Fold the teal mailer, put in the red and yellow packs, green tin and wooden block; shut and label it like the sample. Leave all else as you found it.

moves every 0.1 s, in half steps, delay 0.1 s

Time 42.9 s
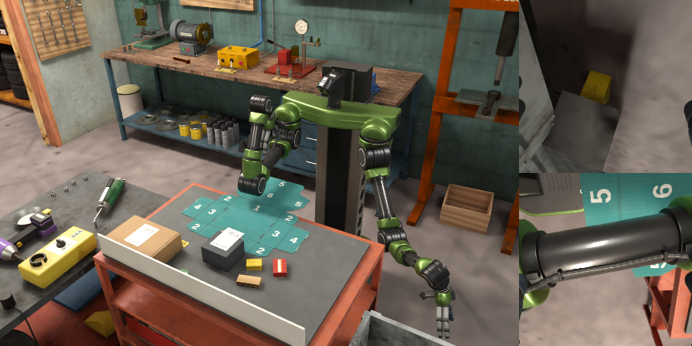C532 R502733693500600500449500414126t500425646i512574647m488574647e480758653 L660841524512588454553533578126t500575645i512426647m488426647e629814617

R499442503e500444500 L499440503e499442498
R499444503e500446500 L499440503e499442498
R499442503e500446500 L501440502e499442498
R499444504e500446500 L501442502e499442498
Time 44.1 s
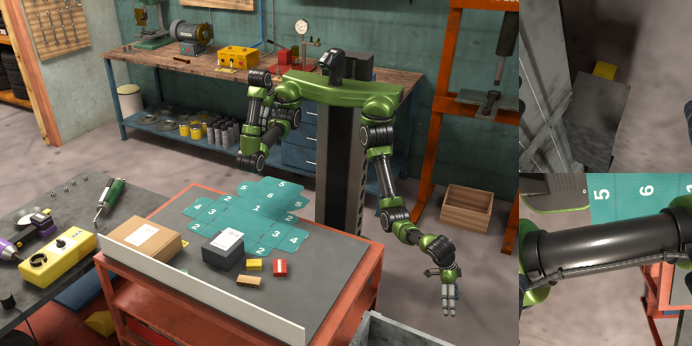C532 R502705693500600500449500414126t500425646i512574647m488574647e480730653 L660813524512588454553533578126t500575645i512426647m488426647e629787616

R499444503e500448500 L499440503e499442498
R499442503e500446500 L499440503e499442498
R499446503e500448500 L499442503e499442498
R499444503e500446500 L499442503e499442498
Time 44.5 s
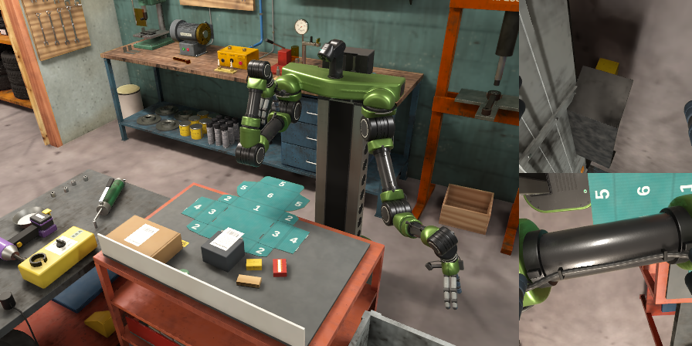C532 R502696693500600500449500414126t500425646i512574647m488574647e480721653 L660804524512588454553533578126t500575645i512426647m488426647e629778616

R499446504e500448500 L499442503e499442498
R499444504e500446500 L499442503e499442498
R499446504e501450502 L501444502e500444500
R499454504e501458502 L501452502e498446501
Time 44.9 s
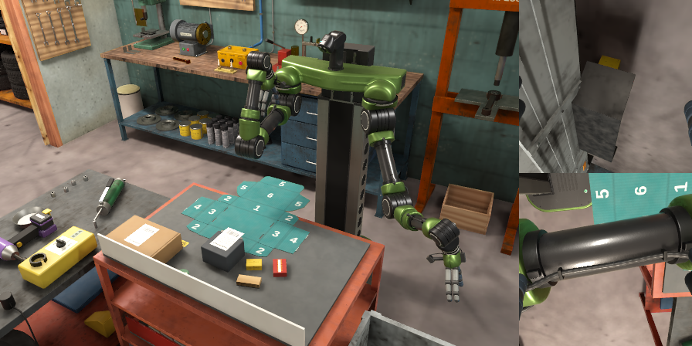C532 R502687693500600500449500414126t500425646i512574647m488574647e480712653 L660796524512588454553533578126t500575645i512426647m488426647e629769616

R499466503e501470502 L501464502e499456503
R499478503 L499478503e498470501
hold
hold
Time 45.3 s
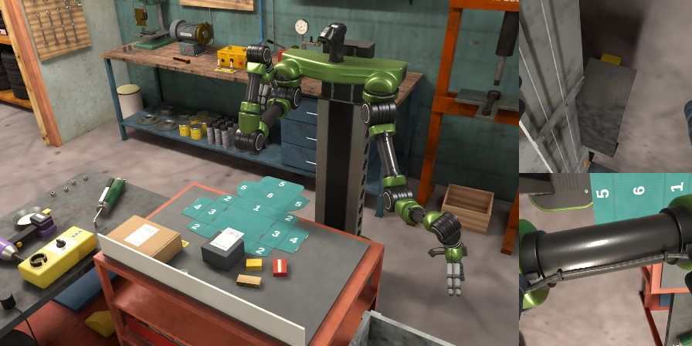C532 R502681693500600500449500414126t500425646i512574647m488574647e480706653 L660790524512588454553533578126t500575645i512426647m488426647e629761617

hold
hold
R499496504 L501492502
R499490504e500492500 L501484502e499488498
R499480504e500482500 L501474502e499478498
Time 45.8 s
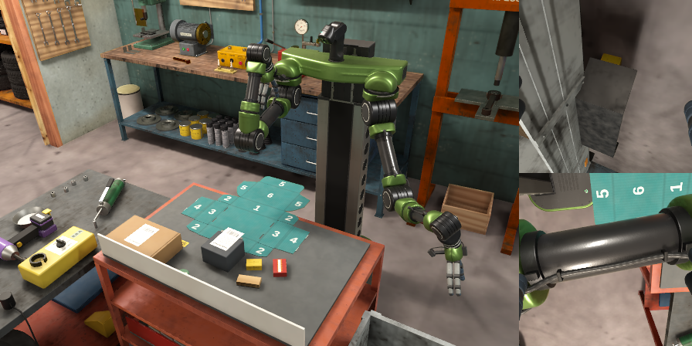C532 R502680693500600500449500414126t500425646i512574647m488574647e480706653 L660789524512588454553533578126t500575645i512426647m488426647e629761617

R499466504e500470500 L499462503e499464498
R499454504e500458500 L499452503e499454498
R499442504e500446500 L499440503e499446498
R499432504e499436498 L499430503e501440496
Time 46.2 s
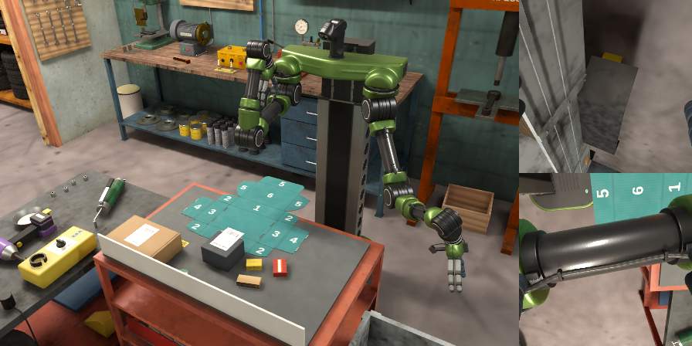C532 R502676693500600500449500414126t500425646i512574647m488574647e480701653 L660785523512588454553533578126t500575645i512426647m488426647e629757617

R499432503e499434498 L501430502e501440496
R499438503e500442500 L501438502e499442498
R499444503e500448500 L499442504e499444498
R499446504e500448500 L499444504e499444498
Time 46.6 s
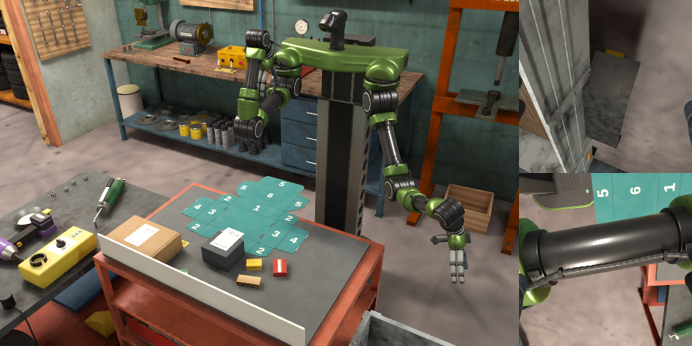C532 R502666693500600500449500414126t500425646i512574647m488574647e480691653 L660774523512588454553533578126t500575645i512426647m488426647e629747616

R499446504e500450500 L499444503e499444498
R499444504e500448500 L499442503e499444498
R499446504e500448500 L499442503e499444498
R499446504e500450500 L499444503e499444498
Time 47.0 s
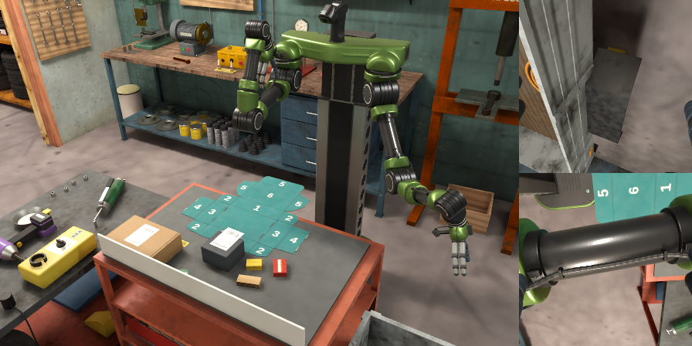C532 R502657693500600500449500414126t500425646i512574647m488574647e480682653 L660766523512588454553533578126t500575645i512426647m488426647e629739616

R499448504e500452500 L499446503e499444498
R499444503e500448500 L501442502e499444498
R499444503e500448500 L501442504e499444498
R499446503e500450500 L501442504e499444498
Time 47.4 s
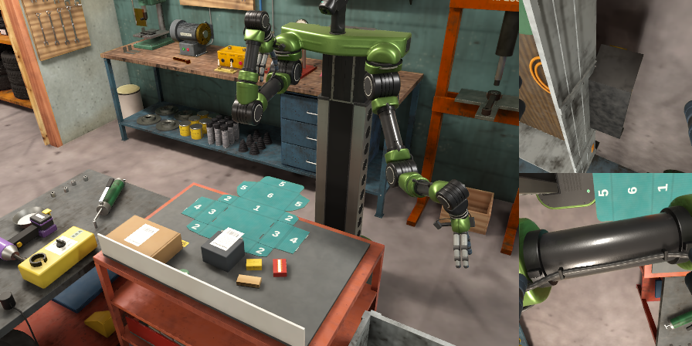C532 R502648693500600500449500414126t500425646i512574647m488574647e480674653 L660757523512588454553533578126t500575645i512426647m488426647e629730616

R499446504e500450500 L499444504e499444498
R499448504e500452500 L499446503e497444499
R499446504e500450500 L499444503e499444498
R499446504e500450500 L499444503e499444498
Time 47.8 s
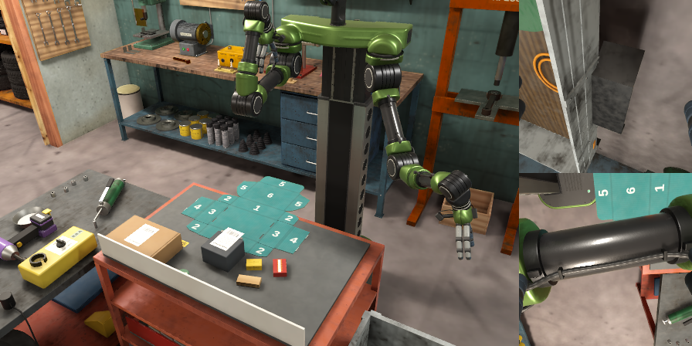C532 R502640693500600500449500414126t500425646i512574647m488574647e480665653 L660748524512588454553533578126t500575645i512426647m488426647e629722616

R499446504e500450500 L499444503e499444498
R499446504e500448500 L499442503e499444498
R499446504e500450500 L499444503e499444498
R499446504e500450500 L499444503e499444498
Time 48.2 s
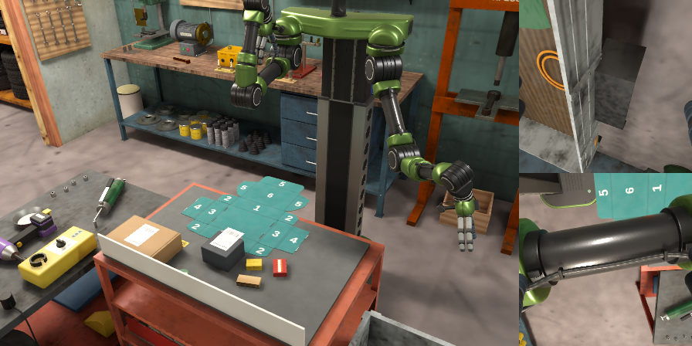C532 R502631693500600500449500414126t500425646i512574647m488574647e480656653 L660740523512588454553533578126t500575645i512426647m488426647e629713616

R499446504e500450500 L499444504e499444498
R499448504e500452500 L499446504e500444500
R499456504e503460501 L499454504e499446503
R499468504e501472502 L501464502e498456501
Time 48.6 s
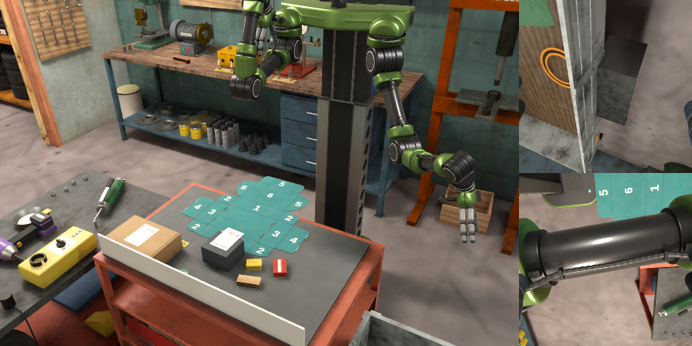C532 R502623693500600500449500414126t500425646i512574647m488574647e480648653 L660731523512588454553533578126t500575645i512426647m488426647e629704616

R499480504 Le500472500
hold
L499494503
L499494503
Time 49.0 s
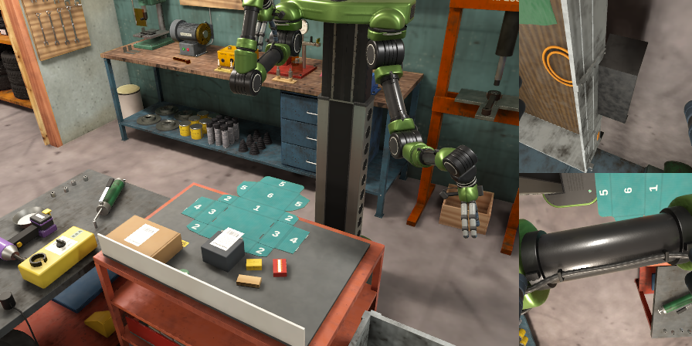C532 R502619693500600500449500414126t500425646i512574647m488574647e480644653 L660728523512588454553533578126t500575645i512426647m488426647e629699617

hold
hold
B500499500
B501493501
B503484502
